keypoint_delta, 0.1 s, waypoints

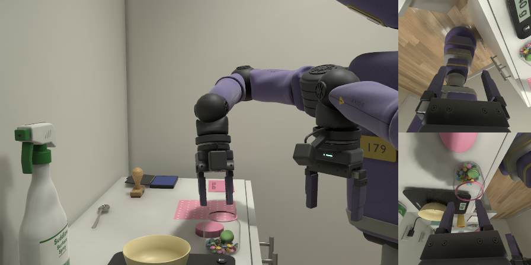R 34 249 798, 5 95 -31, 98 0 17, 40. L 207 210 638, 0 100 0, -65 0 76, 68. Camera 352, 0 15 99, 100 0 0

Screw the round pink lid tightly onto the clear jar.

R500500501500500498500499497 L500499500500501500500501500
